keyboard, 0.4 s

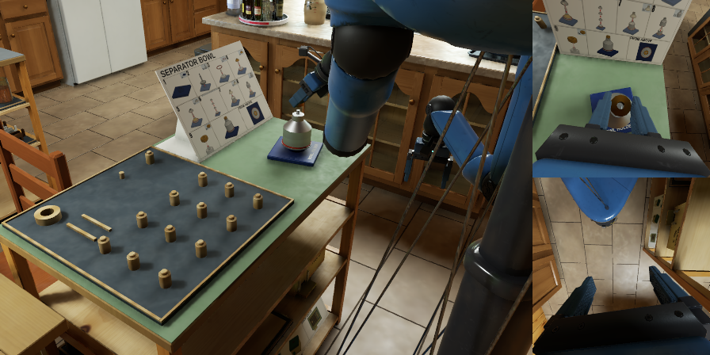R 485 700 1135, 0 100 -2, -93 1 37, 94. L 107 514 1284, -50 77 40, 63 0 78, 35. Base. Camera 1579, 1 53 85, 100 -2 0

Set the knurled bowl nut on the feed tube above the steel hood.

L> d2 f20 s1 x9
